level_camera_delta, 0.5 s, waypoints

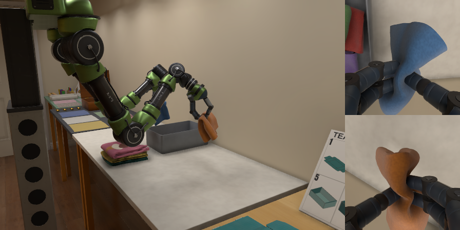R 134 286 1270, 25 97 1, -89 23 39, 5, tips 0 -10 141, 12 12 145, -12 13 145. L -99 305 1762, 4 96 26, -49 -21 84, 3, tips 0 10 142, 12 -11 144, -12 -11 144. Base. Camera 538, -1 21 98, 100 3 0

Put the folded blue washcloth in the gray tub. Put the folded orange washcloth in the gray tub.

R500500500500500500495t500521488i500481491m500478490 L507555487506494504497t500477487i500520491m500518492 B500500500
